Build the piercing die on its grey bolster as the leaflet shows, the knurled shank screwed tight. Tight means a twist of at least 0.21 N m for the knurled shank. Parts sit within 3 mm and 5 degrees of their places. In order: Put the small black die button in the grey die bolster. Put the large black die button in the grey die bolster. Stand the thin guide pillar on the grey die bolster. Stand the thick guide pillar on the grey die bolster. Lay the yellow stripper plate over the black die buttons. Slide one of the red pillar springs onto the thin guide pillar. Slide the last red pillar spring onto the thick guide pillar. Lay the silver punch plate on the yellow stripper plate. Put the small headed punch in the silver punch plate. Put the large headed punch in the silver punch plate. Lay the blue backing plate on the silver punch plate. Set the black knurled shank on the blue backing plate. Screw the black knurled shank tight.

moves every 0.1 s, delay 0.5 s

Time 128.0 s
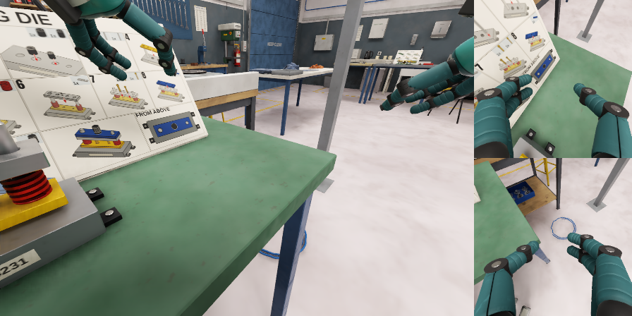C528 R574517337481568571597500525044t500469646i512530647m488530647e627452241 L463504334515572568598500478065t500542645i512459647m488459647e385447274 E505528

E591495
E613494
E618494
E604495
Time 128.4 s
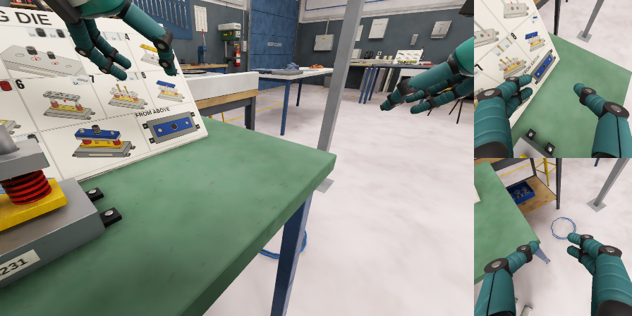C528 R576517337482568571597500524044t500469646i512530647m488530647e627452240 L465504334516572568597500477065t500542645i512459647m488459647e385447275 E506528

E573497
hold
hold
hold
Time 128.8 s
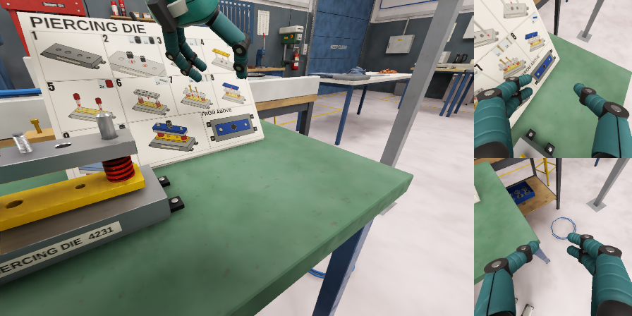C527 R610517301509568572599500487044t500469646i512530647m488530647e623452191 L506505339540572557582500443065t500542645i512459647m488459647e411447313 E528527

hold
hold
hold
L500499500t500499500i500501500m500501500
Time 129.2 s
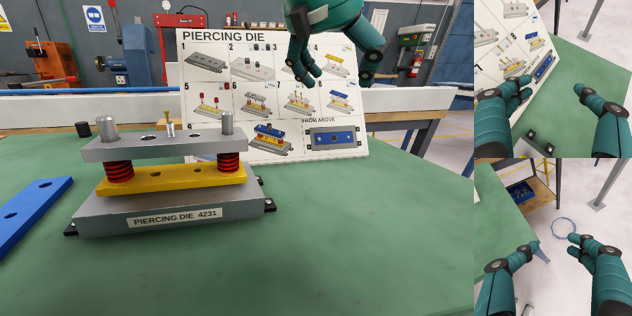C526 R628518263531568566590500457044t500469646i512530647m488530647e606453155 L540505331555572543561500421065t500542645i512459647m488459647e441447336 E545526

L497491502t500491500i500509500m500509500
L493480505t500488500i500512500m500512500
L485468512t500488500i500512500m500512500
L476461518500499501500t500495500i500504500m500504499
L468457525498499502500t500492498i500507498m500508498
L464458530497500504500t500497500i500504500m500505500
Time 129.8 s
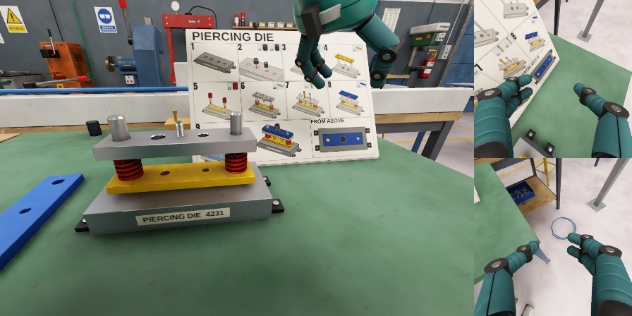C526 R628518262532568566590500456044t500469646i512530647m488530647e605453154 L541505331556572542560500420064t500541645i512460647m488460647e441447336 E546526

L461461534496501506500t500493498i500506499m500506499
L460466536494502507500t500483495i500513497m500513497
L460470539493503508500t500498500i500502500m500502500
L459474541494503509500t500493499i500507499m500507499
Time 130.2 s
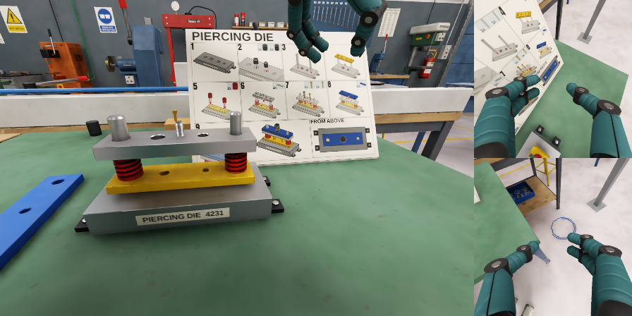C526 R628518262532568566590500457044t500469646i512530647m488530647e605453154 L533490337555572542561500421041t500529646i512471647m488472647e427441332 E546526

L458480542494503510500t500508503i500495502m500494502
L457485544493503510500e499497498
L457494545493504511500t500507502e504497501
L457501545494504511500e508500504
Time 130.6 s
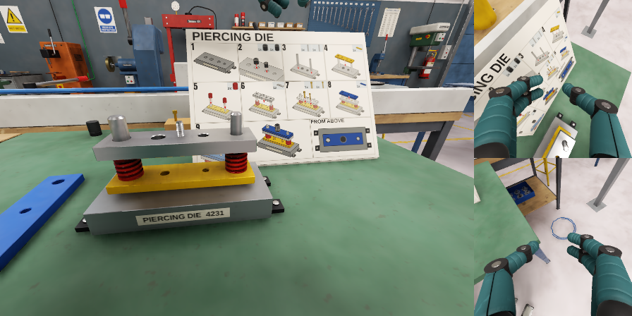C526 R628518262532568566590500457044t500469646i512530647m488530647e605453154 L516474352549579536559499420018t500516642i512481645m488482645e413439327 E546526

L456511545494504511500e511501506
L456518542494504511500
L456525537494504511500
L458533533495505511500
